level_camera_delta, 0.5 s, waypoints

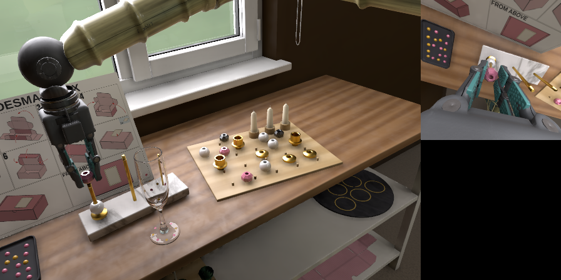R -292 378 543, 0 100 0, 83 0 56, 25. Camera 1286, -4 51 86, 100 8 0

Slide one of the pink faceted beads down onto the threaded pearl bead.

R501506499500500500489
